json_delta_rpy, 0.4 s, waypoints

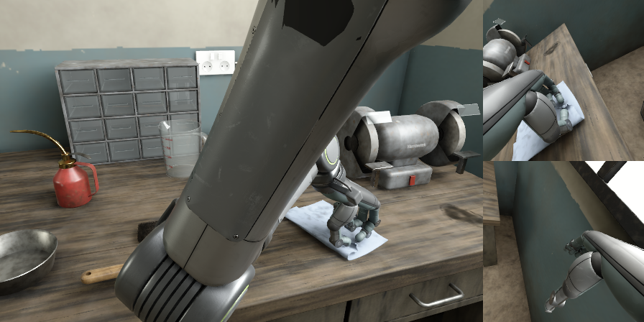R 568 -452 273, 0 0 -100, 100 0 0, 114, tips 18 -13 147, 25 124 148, 5 125 149, -15 125 145, -33 123 122. L 440 345 6, -1 0 -100, -82 57 1, 6, tips 21 -39 128, 21 -74 130, 7 -52 87, -12 -48 78, -26 -47 71. Camera -170 280 435, 81 43 -40, 47 -88 1

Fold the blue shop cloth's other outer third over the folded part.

{"right": {"rotation": {"roll": 0.0, "pitch": -0.1, "yaw": 0.0}}, "left": {"position": {"x": 15.6, "y": -8.1, "z": 1.9}, "rotation": {"roll": 0.4, "pitch": -0.5, "yaw": 0.0}, "grip": 0.08, "thumb": {"thumb_x": 0.0, "thumb_y": 3.9, "thumb_z": 0.0}, "index": {"index_x": 0.0, "index_y": -2.8, "index_z": -1.0}, "middle": {"middle_x": -0.5, "middle_y": -0.4, "middle_z": 0.4}, "ring": {"ring_x": 0.0, "ring_y": 0.1, "ring_z": 1.1}, "little": {"little_x": 0.3, "little_y": -0.1, "little_z": 0.2}}}
